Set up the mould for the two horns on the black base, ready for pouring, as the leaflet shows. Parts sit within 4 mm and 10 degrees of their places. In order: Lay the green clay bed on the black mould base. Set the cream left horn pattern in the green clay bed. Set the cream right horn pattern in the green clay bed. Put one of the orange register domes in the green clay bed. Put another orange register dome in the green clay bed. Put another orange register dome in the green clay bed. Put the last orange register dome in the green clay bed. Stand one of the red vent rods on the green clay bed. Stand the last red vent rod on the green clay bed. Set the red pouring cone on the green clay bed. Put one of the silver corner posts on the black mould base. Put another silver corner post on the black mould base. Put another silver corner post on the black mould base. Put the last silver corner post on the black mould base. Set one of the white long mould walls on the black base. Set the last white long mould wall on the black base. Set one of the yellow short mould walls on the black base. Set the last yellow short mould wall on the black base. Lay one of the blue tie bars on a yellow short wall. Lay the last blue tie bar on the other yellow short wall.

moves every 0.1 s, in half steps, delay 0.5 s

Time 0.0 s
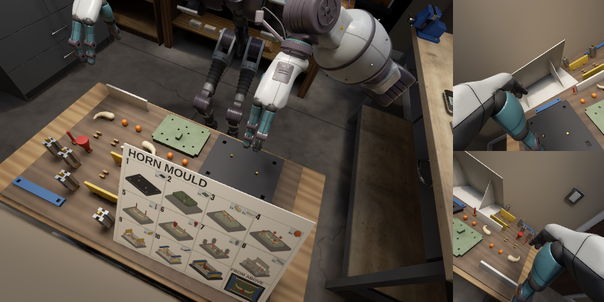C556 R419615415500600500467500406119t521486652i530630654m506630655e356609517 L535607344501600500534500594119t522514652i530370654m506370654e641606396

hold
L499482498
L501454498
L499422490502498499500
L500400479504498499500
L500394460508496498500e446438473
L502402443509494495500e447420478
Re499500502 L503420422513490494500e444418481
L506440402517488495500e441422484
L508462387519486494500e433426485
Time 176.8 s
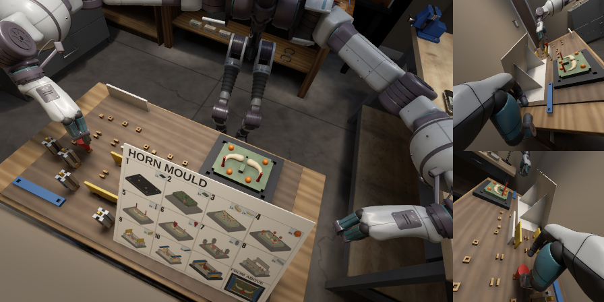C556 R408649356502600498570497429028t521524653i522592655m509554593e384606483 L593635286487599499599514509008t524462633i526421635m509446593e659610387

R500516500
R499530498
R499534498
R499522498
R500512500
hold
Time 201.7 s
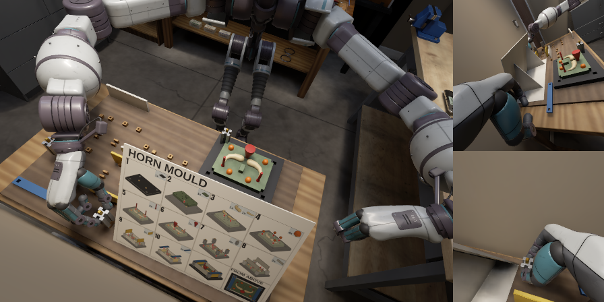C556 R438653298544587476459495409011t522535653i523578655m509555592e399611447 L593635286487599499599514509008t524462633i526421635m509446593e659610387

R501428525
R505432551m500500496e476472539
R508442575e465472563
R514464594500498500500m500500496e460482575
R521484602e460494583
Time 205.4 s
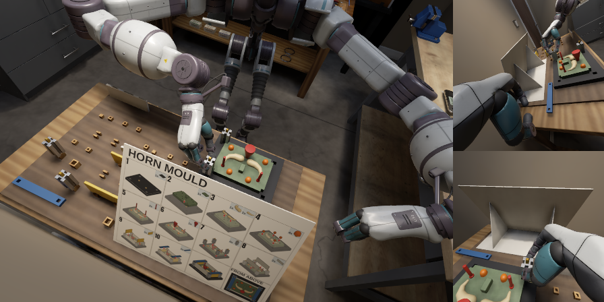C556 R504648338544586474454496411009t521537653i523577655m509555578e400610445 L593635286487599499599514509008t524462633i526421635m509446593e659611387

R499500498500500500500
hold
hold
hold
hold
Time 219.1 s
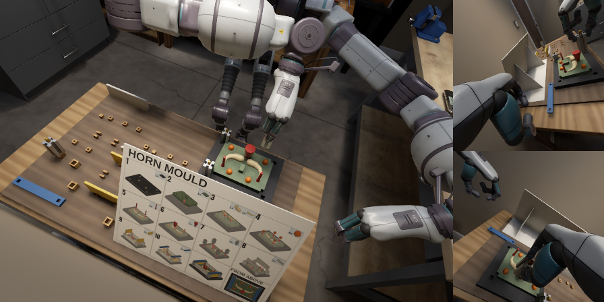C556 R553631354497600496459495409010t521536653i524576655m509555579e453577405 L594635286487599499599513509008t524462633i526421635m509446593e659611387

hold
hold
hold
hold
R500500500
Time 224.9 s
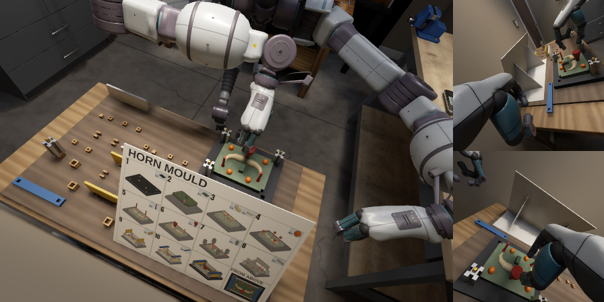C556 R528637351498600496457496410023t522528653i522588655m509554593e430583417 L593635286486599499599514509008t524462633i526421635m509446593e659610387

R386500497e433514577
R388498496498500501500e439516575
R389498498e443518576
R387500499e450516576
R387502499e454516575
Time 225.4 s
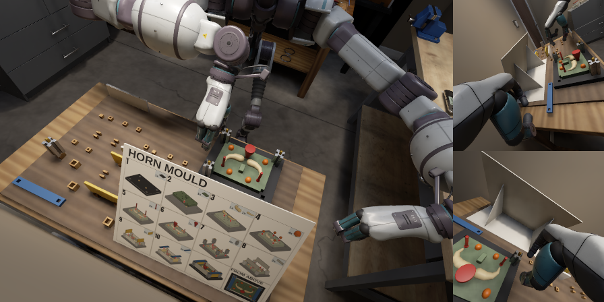C556 R499637351499600496457496410023t522528653i522588655m509554593e409586436 L593635286486599499599514509008t524462633i526421635m509446593e659610387

R386500497e459514573
R388500496e464514567
R388500496e468514566
R389502498499498502500e472516565
R387502499e475514562
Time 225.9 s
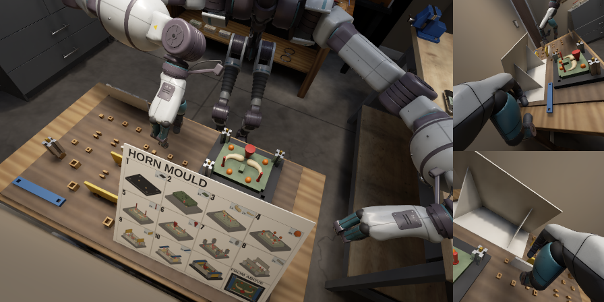C556 R473637351498600496458496410023t522528653i522588655m509554593e397589452 L593635286486599499599514509008t524462633i526421635m509446593e659610387

R387502499e479514556
R387502499e482514551
R389504498e485512546
R388504496e487510546
R388504496e490510536
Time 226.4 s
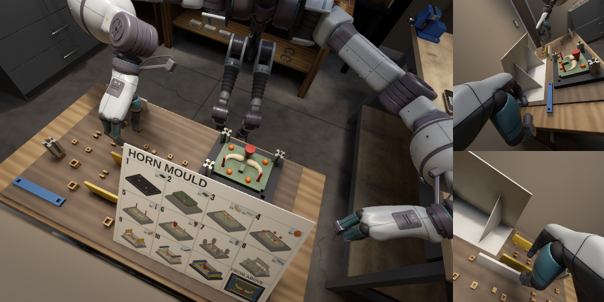C556 R441637350498600496458495409023t522528653i522588655m509554593e387594473 L593635286486599499599514509008t524462633i526421635m509446593e659610387

R389508498e492510530
R395512498e494512527
R408512499498500501500e494508523
R433514499
R456514499
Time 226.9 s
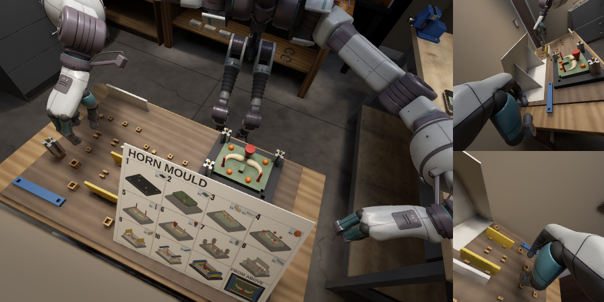C556 R412638350498600496459495409023t522528653i522588655m509554593e384597484 L593635286486599499599514509008t524462633i526421635m509446593e659610387

R480510498
hold
hold
hold
hold
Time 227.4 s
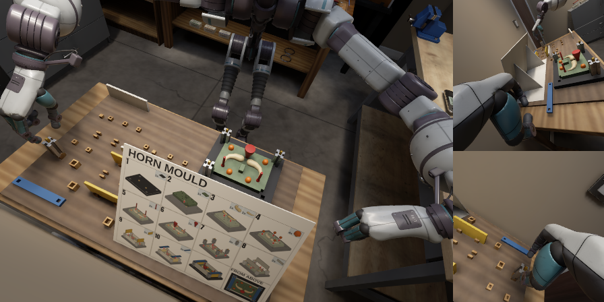C556 R390641350498600496459495409023t522528653i522588655m509554593e383598489 L593635286487599499599514509008t524462633i526421635m509446593e659610387

hold
R501506502
R502514501500498500500
R502534501
R502548499
R500550500
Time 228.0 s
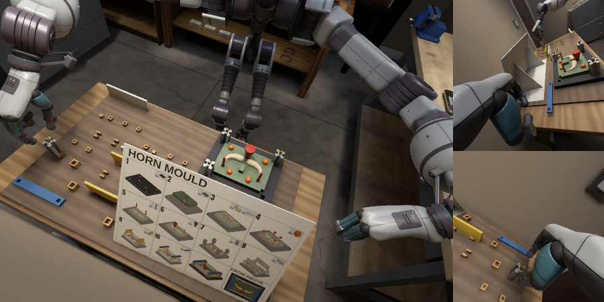C556 R388642350498600495459495409023t522528653i522588655m509554593e383599489 L593635286487599499599514509008t524462633i526421635m509446593e659610387

R500536500
R501520502
hold
hold
Rt500501500i500498500
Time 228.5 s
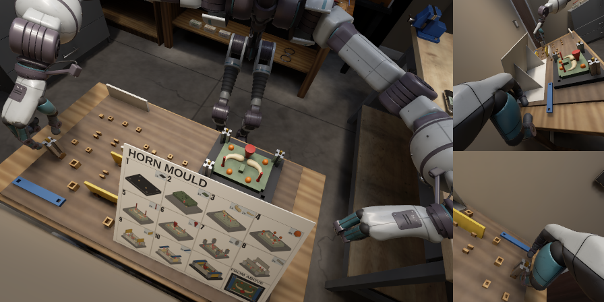C556 R388650350498600495459495409023t522528653i522588655m509554593e382601490 L593635286487599499599514509008t524462633i526421635m509446593e659610387

Rt500505500i501494500
hold
Ri501494500
Rt499504500i500495500
Ri500495500
Rt500504500i500494500
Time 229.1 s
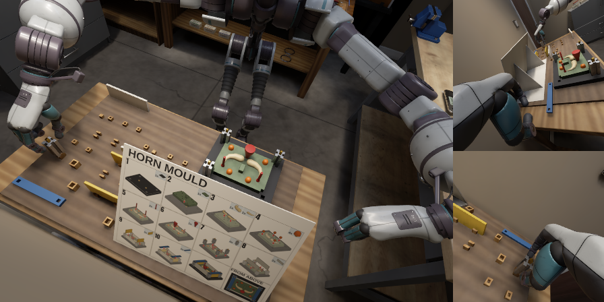C556 R388653350498600495459495409022t522528653i522587655m509554593e382602490 L593635286487599499599514509008t524462633i526421635m509446593e659610387

Rt500504500i500500499
R500500500t500501500i500500499
Rt500504499i501493498m500500499
Rt501509497i502486497m500500496
Rt501509498
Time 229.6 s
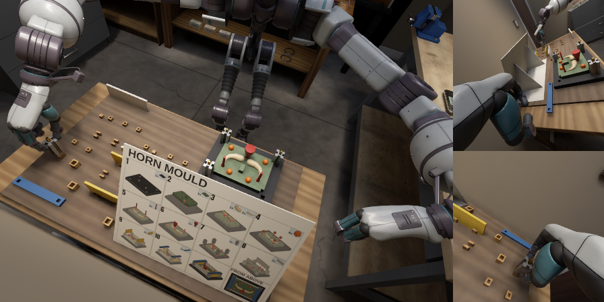C556 R388653350498600495459495409012t521535653i523580655m509554593e382602490 L593635286487599499599514509008t524462633i526421635m509446593e659610387

R500496500t500506498i501491498m500500496
R500480500t500507498i501491498m500500496
R502460501t500509498i501490498m500500496e500486500
R511436503t501511498i502488497m500500496e501480498
R526426505t501513497i502488496m500500496e502480493
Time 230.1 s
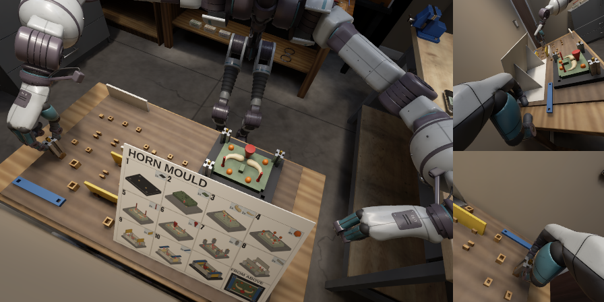C556 R388653350498600495459495409009t522536653i523578655m509554590e382602490 L593635286487599499599514509008t524462633i526421635m509446593e659610387

R552424505i502487496m500500496e503480489
R575432507t502514496m500500496e504480484
R594444507m500500497e506482479
R602456507m500501497e508480472
R606468505
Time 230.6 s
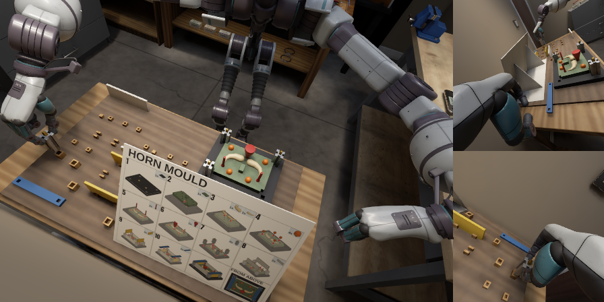C556 R390642350498600495459495409010t521536653i524577655m509554584e382599490 L593635286487599499599514509008t524462633i526421635m509446593e659610387

R609472502
R611480500
R612484497e518478449
R611488496e519478446
R611490496e524478441
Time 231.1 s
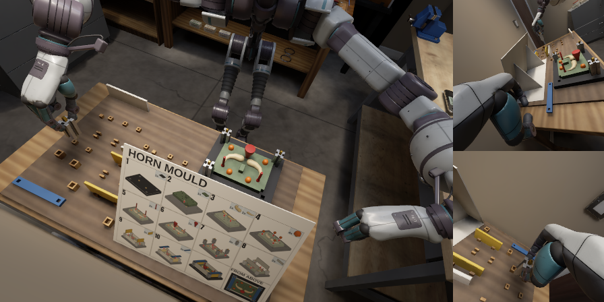C556 R411629352497600495459494409009t521536653i523577655m509555579e383595486 L594635286487599499599514509008t524462633i526421635m509446593e659610387

R611492494e528478435
R612494489e533478429
R610496485e538478426
R612498485e542478425
R612498483e549478420
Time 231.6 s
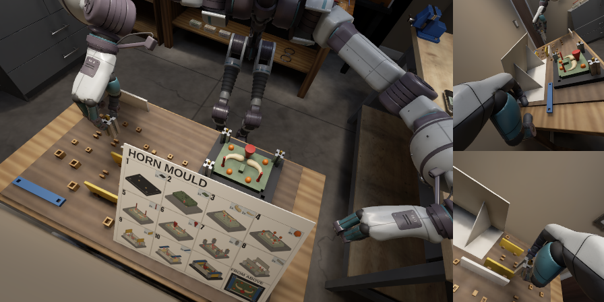C556 R442624351497600495459494409010t521536653i523577655m509556579e388589471 L593635286487599499599514509008t524462633i526421635m509446593e659610387

R611500481e553482419
R608500478e557484420
R608504476e564484420
R609504473e568484421
R608506471e571486424
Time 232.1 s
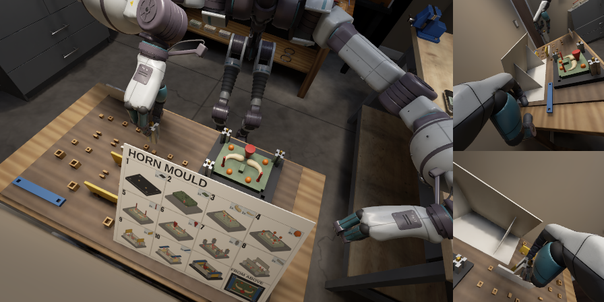C556 R468624347497600495459494409010t521536653i523577655m509556579e396585456 L593635286487599499599513509008t524462633i526421635m509446593e659610387

R608508469499500498500e576486427
R605512468e577492431
R604512464e584496431
R604518462e587500434
R603518460e588504438
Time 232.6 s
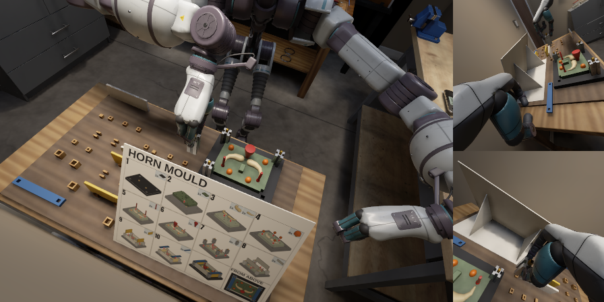C556 R498624340497600495459495409010t521536653i523577655m509556579e415580431 L593635286487599499599514509008t524462633i526421635m509446593e659610387

R599528462e587512442
R596532458e588514446
R588548461e587522451
R575556465e570526462
R557564474e554530471
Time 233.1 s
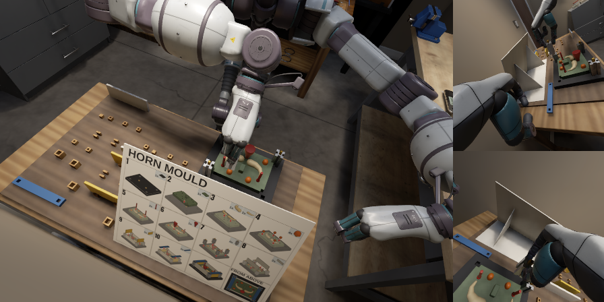C556 R523628331498600496459495409010t521536653i523577655m509556579e432578416 L593635286487599499599514509008t524462633i526421635m509446593e659610387

R533556484
R512542492
R502524499
R500506500
hold
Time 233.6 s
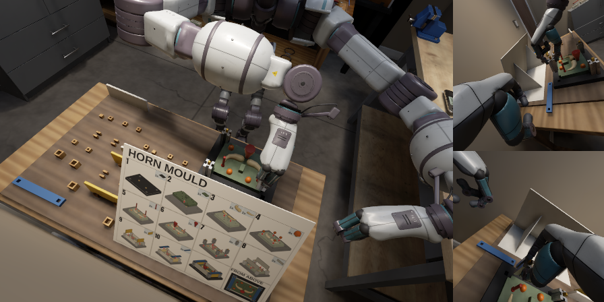C556 R546641321498600496459495409010t521536653i523577655m509556579e456584402 L594635286487599499599514509008t524462633i526421635m509446593e659611387

hold
hold
hold
hold
R499500498502502499500
R499502498501508498500
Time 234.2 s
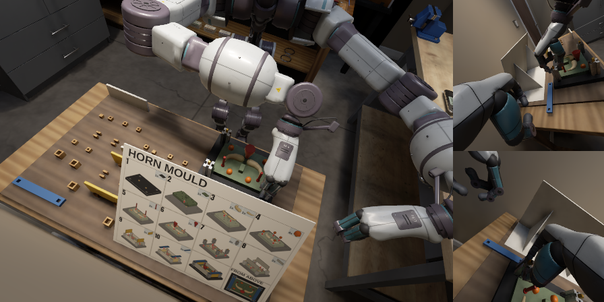C556 R548646320498600495459495409010t521536653i523577655m509556579e458588400 L593635286487599499599514509008t524462633i526421635m509446593e659610387

R499504498501508498500
R499508498
R499508498
R500510500
R500508500
R500510500
R500508500
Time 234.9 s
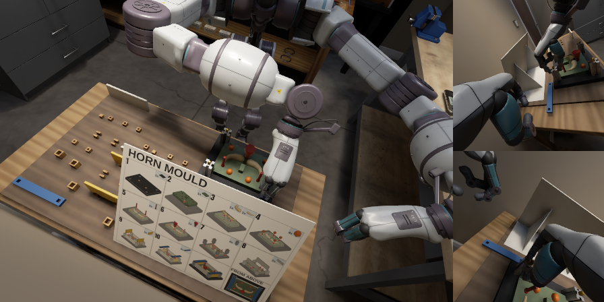C556 R548647319499600496455496411010t521536653i523577655m509556579e459589400 L594635286487599499599514509008t524462633i526421635m509446593e659610387

R501510502
R500508500
R500510500t503513497
R500508500e502498499
hold
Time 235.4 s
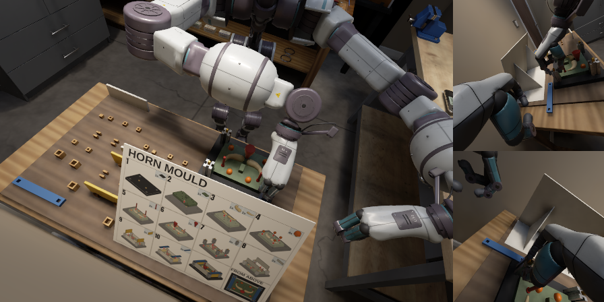C556 R548650319499600496455496411010t521536653i523577655m509556579e459590400 L593635286487599499599514509008t524462633i526421635m509446593e659610387

hold
hold
hold
hold
Rt501507498i501493498
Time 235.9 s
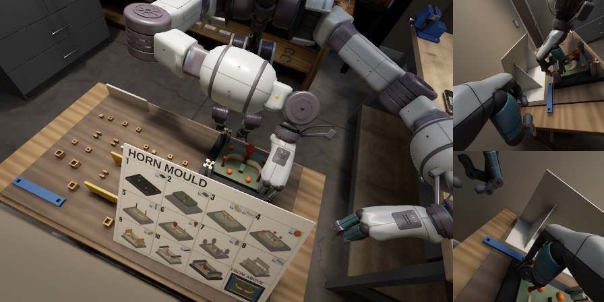C556 R548652319499600496455496411010t522536653i523577655m509556579e459591400 L593635286487599499599514509008t524462633i526421635m509446593e659610387

Rt500501500i500499500
Rt500499500i500501500
Rt500499500
Rt500499500i500501500
Rt500499500
Rt500495500i499505500m500500501
Rt501493500i499508499m500499506
Rt500495500m500498509
Rt500499500i500503500m500498509
Rm500500508
hold
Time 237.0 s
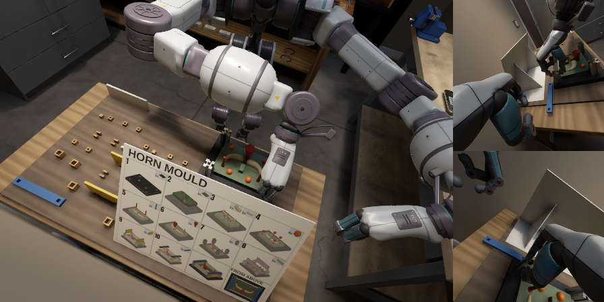C556 R548652319499600496455496411013t521534653i523580655m509556579e459591400 L593635286487599499599514509008t524462633i526421635m509446593e659610387

R498486501m500500503
R498460501m499501502
R490440503
R480436504e486466510
R471454507t500497500i499503500e479472513
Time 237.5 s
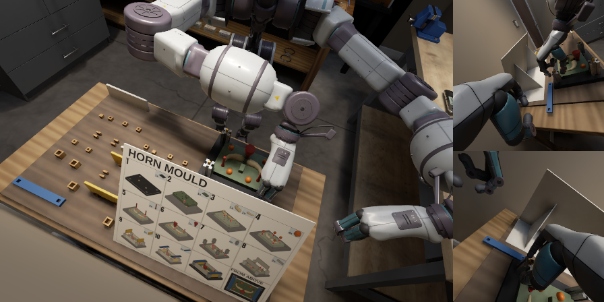C556 R548652319499600496455496411020t521529653i523587655m509554590e459591400 L593635286487599499599514509008t524462633i526421635m509446593e659610387

R467478508t500493500i499507499e471482515
R471500507t500490500i499510499e476500509
Rt500489500i499511500e485500507
R496504501t500488500i499511500
Rt500488500i500511500
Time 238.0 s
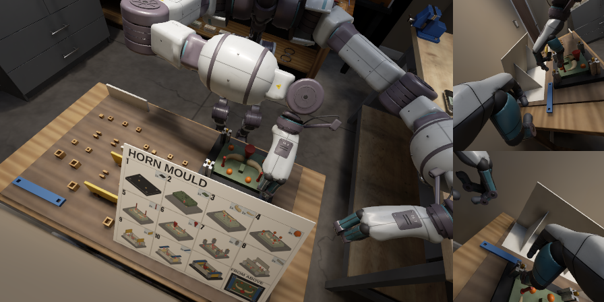C556 R545641320499600496455496411021t521529653i523587655m508555593e456584402 L594635286486599499599514509008t524462633i526421635m509446593e659610387

Rt500488500i500511500
Rt500488500i500512500
Rt500491500i500509500
Rt500492500i502509500m500500508
Rt500491500i506509501m499509532
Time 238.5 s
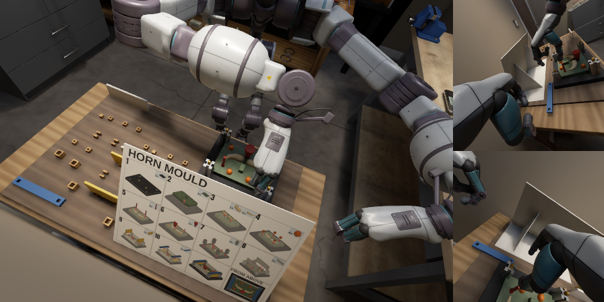C556 R541639321499600496456496411042t521515653i521601655m508555593e452584403 L593634285486599499599514509008t524462633i526421635m509446593e659610387

Rt500488499i508509500m499540555
Rt500488499i510508500m501567552
Ri507507499m502561530
Ri504506499m502538507
Rm501518500
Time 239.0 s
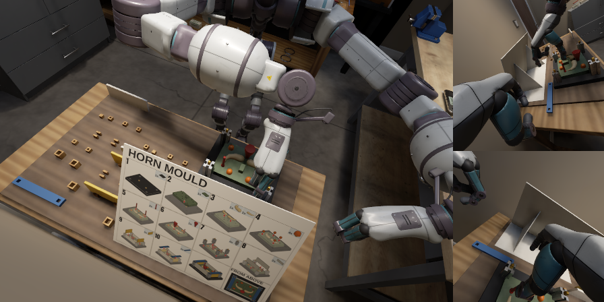C556 R541640321499600496455496411063t521501653i522615655m508555594e452584403 L593635286487599499599514509008t524462633i526421635m509446593e659610387

hold
Rm500505500
hold
hold
hold
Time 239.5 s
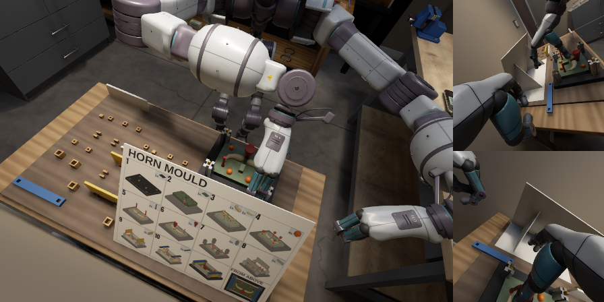C556 R541640321499600496455496411119t521486652i533629654m509623655e452584403 L593635286487599499599514509008t524462633i526421635m509446593e659610387

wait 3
R498498501t500504501i500498501
R480492504t500508502i500493501m500496500
R459484510t500511501i500490501m500493500
R430482517500498500500t500512501i500489500m500490500e438494531
R411486523t500511500m500489500e423494542
R399490524498496501500t500510500i501494499m500489500e411498552
R397494525t500510500i500493500m500489500e414500555
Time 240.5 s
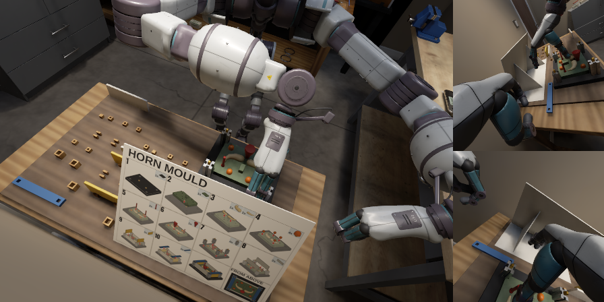C556 R540639321499600496456496411119t521488652i533629654m509630655e452584403 L594635286486599499599514509008t524462633i526421635m509446593e659610387

R397498525501496502500t500510500i500490500m500489500e415504559
R397496525501496502500t500510500i500489500m500489500e419504562
R397502525t500509500i500489500m500489500e422508566
R397504525498498501500t500508500i500489500m500488500e425510569
R397506525498496501500t500508500i500489500m500488500e428512572
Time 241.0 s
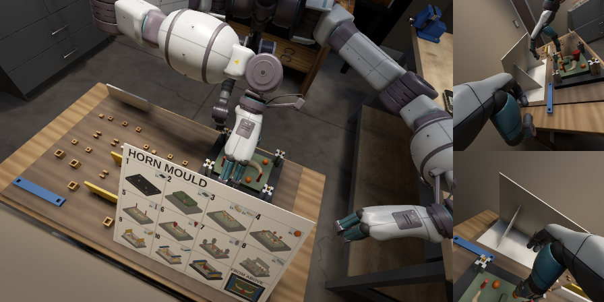C556 R520636327499600495457495410089t521505654i534614655m509615655e436583412 L593635286486599499599514509008t524462633i526421635m509446593e659609387

R399514526t500508500i500489500m500488500e430520573
R401522524501498502500t500509500i500489500m500489500e438520571
R404532523501498502500t500509500i500489500m500489500e444524569
R420542518t500510500i500489500m500494500e453528560
R440554516500498500500t500510500i500494500m500494500e466530546
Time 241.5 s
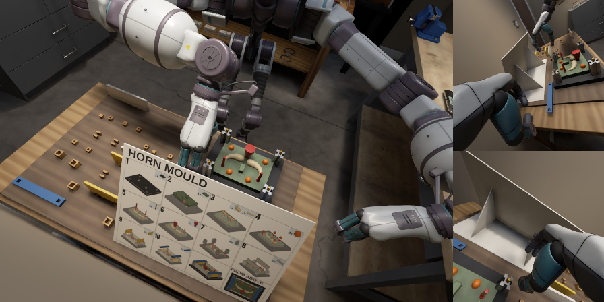C556 R491636334498600494461493408056t521520654i533596655m509596655e412585433 L593635286486599499599514509008t524462633i526421635m509446593e659610387

R467550508t500505500i500496500m500496500
R484540503m500499500
R496520501t500504499i500496499m500497499
R500508500t500502500i500499500m500499500
hold
